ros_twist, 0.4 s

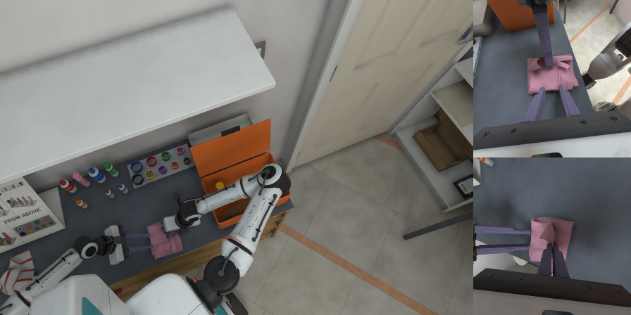R 328 -178 30, 17 44 -88, -33 -82 -47, 4. L 363 -94 29, -21 -53 -82, -93 36 0, 35. Base. Camera -14 -242 1281, 31 -26 -91, -65 -76 -1

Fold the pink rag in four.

right_twist: {linear: {x: 0.000, y: 0.000, z: 0.000}, angular: {x: 0.00, y: 0.00, z: 0.00}}
right_gripper: {position: 0.006}
left_twist: {linear: {x: -0.018, y: -0.041, z: 0.004}, angular: {x: 0.00, y: 0.00, z: 0.00}}
left_gripper: {position: 0.035}
cmd_vel: {linear: {x: 0.000, y: 0.000}, angular: {z: 0.000}}
